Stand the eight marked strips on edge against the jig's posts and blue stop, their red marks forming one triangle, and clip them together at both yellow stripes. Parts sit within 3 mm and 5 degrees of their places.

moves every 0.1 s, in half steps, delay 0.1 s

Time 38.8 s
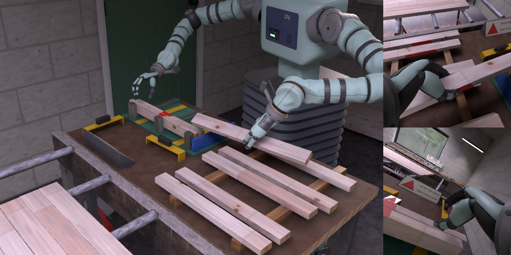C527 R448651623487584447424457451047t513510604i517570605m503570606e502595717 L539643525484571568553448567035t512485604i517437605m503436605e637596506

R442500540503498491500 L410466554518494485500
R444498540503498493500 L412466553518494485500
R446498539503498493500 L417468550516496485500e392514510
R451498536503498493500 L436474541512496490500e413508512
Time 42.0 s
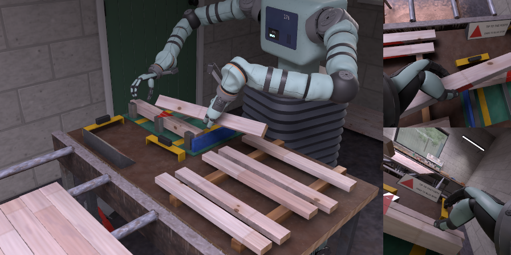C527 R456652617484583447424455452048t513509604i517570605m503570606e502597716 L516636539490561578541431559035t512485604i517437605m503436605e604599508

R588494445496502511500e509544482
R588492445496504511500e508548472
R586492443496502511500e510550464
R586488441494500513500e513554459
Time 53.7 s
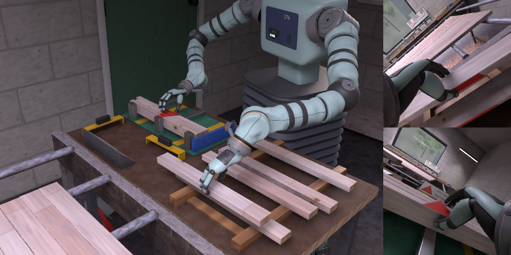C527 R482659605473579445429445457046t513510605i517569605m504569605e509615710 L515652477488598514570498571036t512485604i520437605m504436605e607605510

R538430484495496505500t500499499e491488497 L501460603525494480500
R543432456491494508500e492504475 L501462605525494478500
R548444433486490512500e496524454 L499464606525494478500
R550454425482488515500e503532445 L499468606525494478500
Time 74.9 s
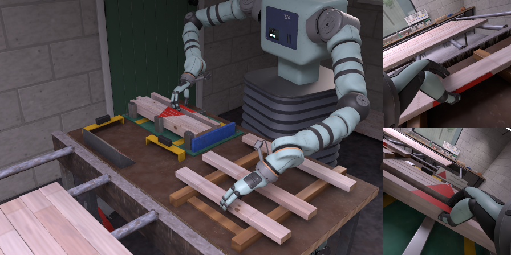C527 R491665618506591459423478440014t512525604i516552605m503553605e504598717 L528668469467590527572506569051t512493604i518429605m503429605e619618516

R502498500500502502500t501506499i501496499m500498500 L505506503t500495500i500504500m500505500
R504496499495504507500t500499500i500501500m500501500 Lt500495500i500505500m500505500
R506494501492506513500t500499500i499502500m500501500 Lt500495500i500505500m500505500
R506492501487508522500t500499500i499502500m500502500 Lt500496500i500505500m500501500
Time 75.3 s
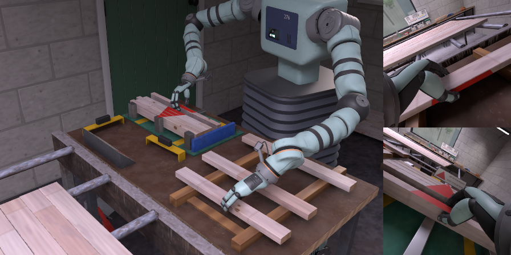C527 R491665618500590457423473442019t512523604i516554605m503554605e506601719 L529669469467590527572506569041t513488604i518434606m503434605e619618516

R506490501482510527500t500498500i499502500m500502500 Lt500496500i500505500m500499500
R507490503481512530500t501495500i500506500m500507500 Lt500494499m500503499
R505492503482512527500t501488500i501513500m500513499e538550508 Lt502478495i499514497m500509498
R499494496487508520500t501488500i502515500m500513500 Lt504464488i499524493m500514496
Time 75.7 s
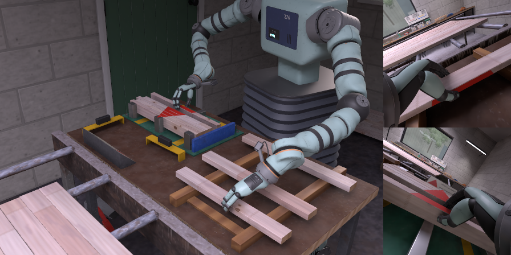C527 R491663618479582447427451453030t512518604i515560605m503561605e514613722 L529669469467590527572506569038t513486604i518436606m503435605e619618516

R492496487494504511500i502509500 Lt504461485i499527491m500514496
R485496480497502507500t500496500 Lt504460483i499528490m501516495
R480496477m500501500
R484498476
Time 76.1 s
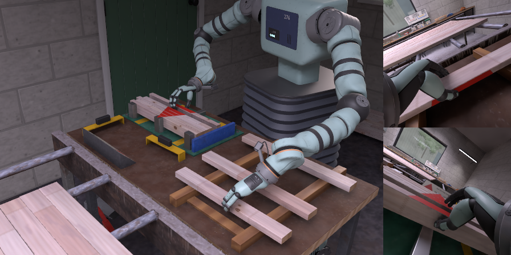C527 R488662614473579445429445457048t512508604i517570605m503569605e515616719 L529669469467590527572506569035t512484604i516436605m503436605e619618516

R488498480t501501500 L500494502
R493496481 L500476502
R498494486t501502500 L501456504
R511492502t501502500 L499444516504500497500
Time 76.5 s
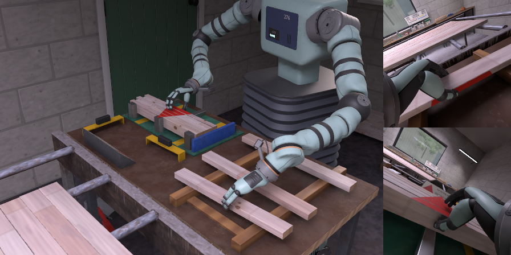C527 R486662610473579445429445456049t512508604i517570605m503569605e513617715 L528663470467590527572505569035t512484604i516436605m504436605e620617515

R525482514t501503500 L495438533509498492500
R530458509498500500500t501501500e496486511 L492446552512496488500
R531436491496498503500e488484500 L488458565516496485500
R533436464493494507500t500499500e488500478 L484464574518496485500
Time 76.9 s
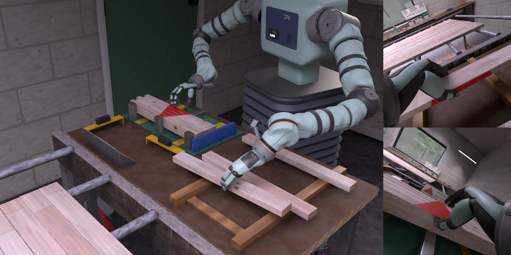C527 R492654610472578444429444457047t513510604i517570605m503569605e513615717 L527654480474590534570494571035t512484604i516436605m504436605e623611511

R533446442488492510500e491518459 L483466580521496482500
R533456428486490512500e495528446 L484464586523494480500
R534460423484490513500e498530440 L481462592523494478500
R534462423484490513500e499528435 L480462597525494478500
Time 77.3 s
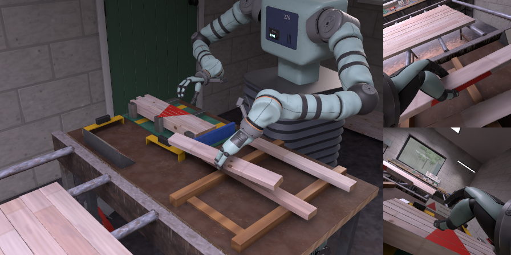C527 R498644594470569435438434458047t513509604i517570605m503569605e512620706 L523647498485587547565473571035t512484604i516436605m504436605e619607509

R534466425484490513500e499524433 L480464601527494477500
R534466425484488515500e501520431 L481466605528494475500
R534466423484488515500e503516431 L479468605528494475500
R534466423484490515500e504512426 L479470605527494477500
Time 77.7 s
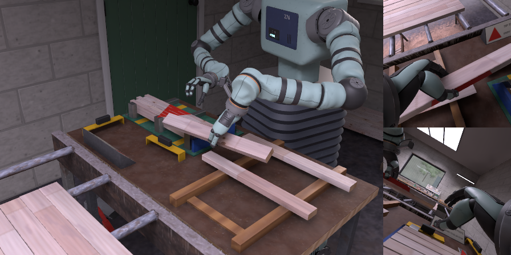C527 R506636574469556424450422463047t513509604i517570605m503569605e512625690 L519640524498576565552446566035t512484604i516436605m504436605e608603509

R534468423484490513500e504508426 L480472599525494478500
R532468426486488512500 L485478580521496482500
R529470432486490512500 L491482556514498488500
R524476449489492510500 L495488531509498492500
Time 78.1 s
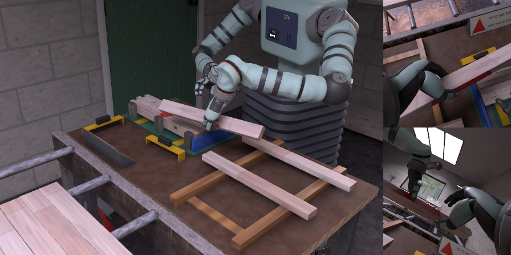C527 R513629558470545416461414468047t513509604i517570605m503569605e514627675 L516636539505567574542432560035t512484604i516436605m504436605e599600510

R517484467493494505500
R510490484 L501496504
Re497494492
hold
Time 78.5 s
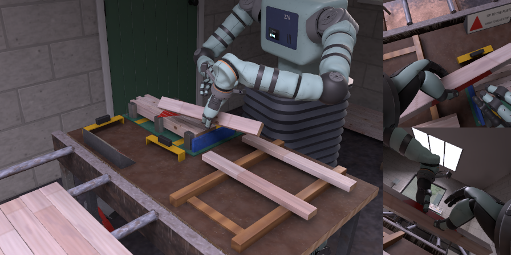C527 R515628554471542414463412469047t513509604i517570605m503569605e514627670 L516636539505566575542431559035t512484604i516436605m504436605e598600510

hold
hold
hold
hold
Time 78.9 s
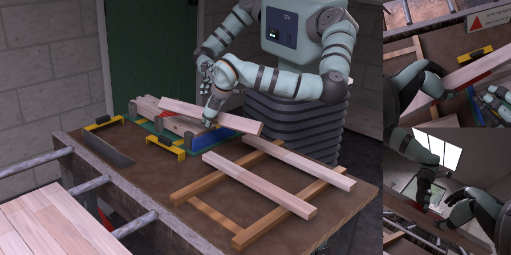C527 R515628554471543414462413469047t513509604i517570605m503569605e514626670 L516636539505566575542431559035t512484604i516436605m504436605e598600510

L501496504
Lt503461483m500516495
R501498504
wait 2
R499504494498500500500t500506500i500494500m500494500
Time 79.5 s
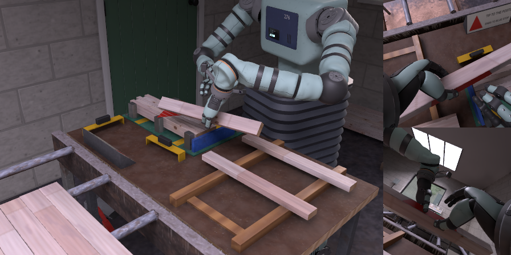C527 R515628554471543414462413469047t513509604i517570605m503569605e514626670 L516636539505566575542431559035t512484604i516436605m502436605e598600510

R495512485t500511500i500489500m500489500
R492520475496500499500t500512500i500488500m500488500
R489526471t500511500i500488500m500488500
R492522475498500498500t500509500i500495500m500494500
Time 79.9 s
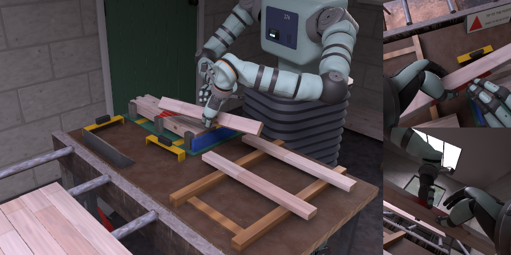C527 R512633549471541413462412471024t513521604i517557605m503557606e517627665 L516636539505566575542431559035t512484604i516436605m502436605e598600510

R495514483t500503500i500495500
R499506492t500499500i500499500
Rt501513496i500489497m500494498
Rt503528488i500480492m501489495
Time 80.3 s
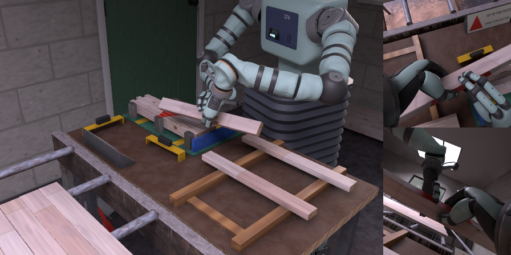C527 R512635546471540413461412472018t513523604i517554606m503554606e518628662 L516636539505566575542431559035t512484604i516436605m502436605e598600510

R501496504498500500500t505537480i499474487m501486493
Rt504535481
Rt504535481i497474487m500485493
Rt504534482
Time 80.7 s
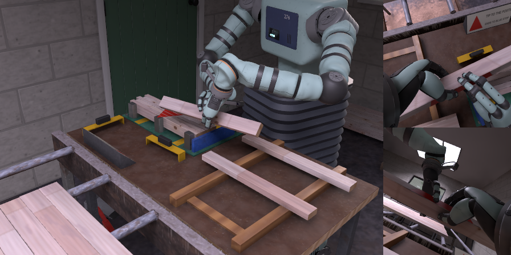C527 R512635546471540413461412472014t513526604i518553605m504553605e518628662 L516636539505566575542431559035t511484604i516437605m502436605e598600510

Rt504532484i498476489m500486494
Rt503528487i498479491m501488495 Lt503469490i501522494m501512497
R499496504t503524490i499482493m501490496 L501496504t501489498i501508499m500504499
Rt502521492i498484494m501491497 Lt500501500i500499500m500499500
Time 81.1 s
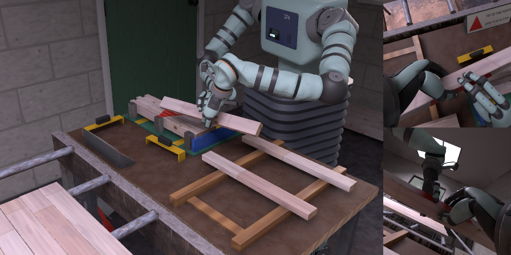C527 R512635546471540413461412472015t514526604i522552605m503553605e518628663 L516636539505567574542431559036t510485604i517437605m503436605e598600510

R499496504t501518494i495486495m501492497 L499496506t501501500m500499500
R497496505t501516494i497488495m501493497 L499494504t500501500i499498500m500498500
R486498514500500500500t501516495i498489497 L498484490t500502500i499498500m500498500
R474500529t501516495i499490497m500494498e480490524 L500474474498500502500t500506499i500495500m500495500
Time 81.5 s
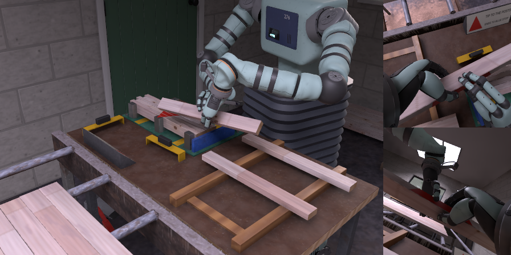C527 R510636547471540413461412472015t513524604i518552605m504552605e517628664 L515635539505566575542431559041t511487604i516434605m502433605e597599510

R464502551505500495500t502522492i499487495m500493497e471488547 L520478460493502507500t501508499i501492500m500492500
R461504569511502490500t503524491i499486495e470488566 L543488456490502514500t502505500i501494500m501494500
R470506578514502486500t503525491m500492498e472486574 L569506462485504521500t502502501i501498500m501498500
R483508582517502483500t504526490i499485494m500492497e476482575 L586522469482504523500t501499501i501502500m501502500
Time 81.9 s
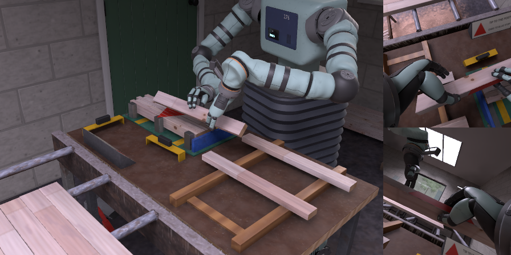C527 R502638563474550418454419465015t513524604i517551605m503552605e511625678 L526634528497573568551443564054t512494604i517427605m503427605e610599507

R489508583521504480500e478476575 L589530477482504523500
R489506583521504480500t504523492i500486495e477468571 L584530482483504521500m500502500
R488510585523504478500t503521493i500488496m501493497e477460571 L577528487485504521500
R486512587525504478500t503519494i500489496m501494498e479452570 L573526490487504518500
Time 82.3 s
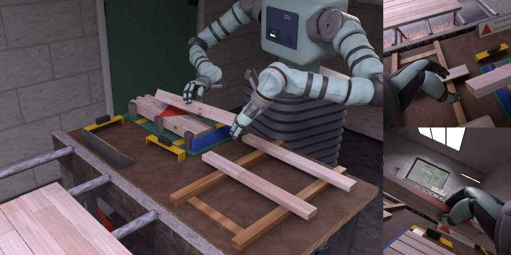C527 R500641579480565427442432455015t513524604i517551605m503551605e506618694 L542641524487579560560459568051t512493605i517429605m503429605e636601508

R486510589525504478500t502518494i500490496m500495498e481446570 L574526494487502516500e596510531
R486510589523504478500t502516495i500491497m500496499e483440568 L572526496487502516500
R486512589523502478500t501515496 L573526498487504516500
R486512587525502478500t501516495 L575526500487502516500
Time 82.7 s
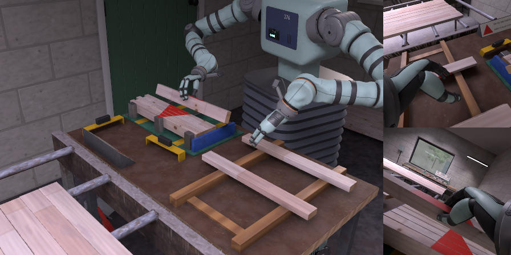C527 R497645601492581442430454445016t513523605i518552605m504552605e503605709 L559647522476583550567477570051t512492605i517429605m503429605e658603517

R486512587525504478500t502517495 L578528503487502518500
R488514587525504478500t502516495e498426549 L580528505487504518500
R493524578521504480500e503440540 L580528507487504516500
R495534566516502485500 L577526510488502516500
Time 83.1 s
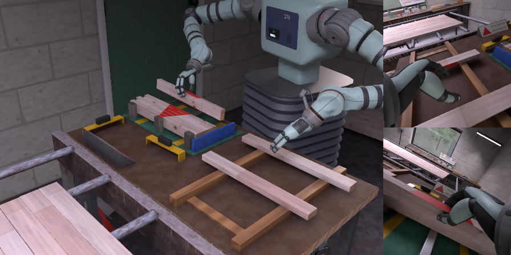C527 R495650619504590456423474441016t513524604i518552605m504552606e503591721 L576654522465584543571494570051t512492605i517429605m503429605e677604532

R500536547511502490500t502517495m500495498 L570524509488502514500
R502530526505500495500t502518495i500490497 L562524508490502512500
R502516512t502518494 L543526505493500509500
L527528504495500507500
